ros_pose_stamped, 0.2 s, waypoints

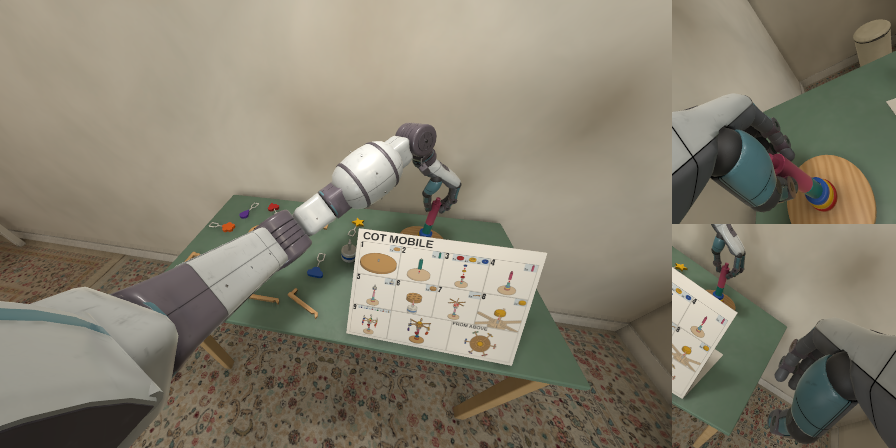R 617 -408 362, 0 0 -100, 92 38 0, 38, tips 21 29 153, 34 87 154, 9 87 154. L 899 55 187, 1 1 -100, -57 82 0, 20, tips 22 -40 153, 34 -80 154, 9 -79 154. Base. Head 30 42. Camera 218 42 646, 64 37 -67, 50 -87 0
right_pose: {position: {x: 0.6171, y: -0.4082, z: 0.3621}, orientation: {x: -0.555, y: -0.832, z: -0.001, w: 0.001}}
right_gripper: {position: 0.0380}
right_thumb: {thumb_x: 0.0210, thumb_y: 0.0286, thumb_z: 0.1531}
right_index: {index_x: 0.0337, index_y: 0.0870, index_z: 0.1544}
right_middle: {middle_x: 0.0088, middle_y: 0.0872, middle_z: 0.1542}
left_pose: {position: {x: 0.8985, y: 0.0549, z: 0.1875}, orientation: {x: -0.298, y: 0.954, z: 0.003, w: 0.007}}
left_gripper: {position: 0.0195}
left_thumb: {thumb_x: 0.0221, thumb_y: -0.0396, thumb_z: 0.1528}
left_index: {index_x: 0.0337, index_y: -0.0801, index_z: 0.1544}
left_middle: {middle_x: 0.0087, middle_y: -0.0790, middle_z: 0.1542}
base: {forward: 0.0000, left: 0.0000, turn_left: 0.000}
head: {pan: 0.524, tilt: 0.735}

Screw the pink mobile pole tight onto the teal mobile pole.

right_pose: {position: {x: 0.6174, y: -0.4084, z: 0.3618}, orientation: {x: -0.555, y: -0.832, z: -0.002, w: 0.001}}
right_thumb: {thumb_x: 0.0212, thumb_y: 0.0286, thumb_z: 0.1531}
right_middle: {middle_x: 0.0095, middle_y: 0.0871, middle_z: 0.1540}
left_pose: {position: {x: 0.9000, y: 0.0555, z: 0.1872}, orientation: {x: -0.083, y: 0.997, z: 0.003, w: 0.003}}
left_gripper: {position: 0.0043}
left_thumb: {thumb_x: 0.0219, thumb_y: -0.0481, thumb_z: 0.1503}
left_index: {index_x: 0.0329, index_y: -0.0754, index_z: 0.1534}
left_middle: {middle_x: 0.0087, middle_y: -0.0756, middle_z: 0.1531}
base: {forward: 0.0000, left: -0.0001, turn_left: 0.001}
